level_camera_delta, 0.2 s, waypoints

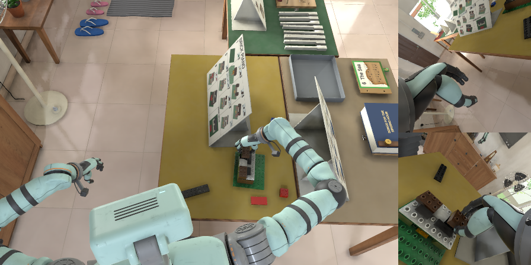R 189 1134 594, 0 100 0, -99 0 14, 27, tips 12 19 104, 17 59 105, 4 60 105. L -369 1055 458, 0 100 0, -40 0 -92, 39, tips 12 -13 104, 18 -65 105, 3 -65 105. Base. Camera 2014, 0 86 52, 100 0 0

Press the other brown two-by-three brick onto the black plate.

R495505503499500501485t501510498i500492498m500497499 L500500500500500500501t500500500i500499500m500499500 B500500500
